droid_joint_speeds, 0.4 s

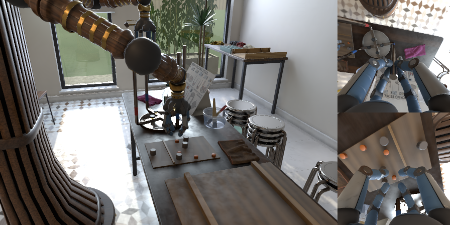R joints 39 67 -113 93 65 -70 -46, 633 -145 101, 0 0 -100, -33 95 0, 43, tips 0 -32 178, 32 0 179, 0 31 179, -32 0 179. L joints 66 85 -90 122 86 -93 21, 571 314 423, 0 0 -100, -82 57 0, 14, tips 0 16 179, 17 0 179, 1 -17 180, -17 0 179. Torso joints 500. Base. Camera 301 -1199 685, 24 88 -40, 96 -26 1

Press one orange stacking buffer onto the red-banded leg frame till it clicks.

[-0.03, 0.05, 0.11, -0.58, 0.29, 0.12, -0.64, 0.78, 0.000, 0.000, 0.000, 0.000, 0.000, 0.000, 0.000, 0.000, 0.000, 0.000, 0.000, 0.000, 0.00, 0.00, 0.00, 0.00, 0.00, 0.00, 0.00, 1.00, 0.000, 0.000, 0.000, 0.000, 0.000, 0.000, 0.000, 0.000, 0.000, 0.000, 0.000, 0.000, 0.000, 0.000, 0.000, 0.000]
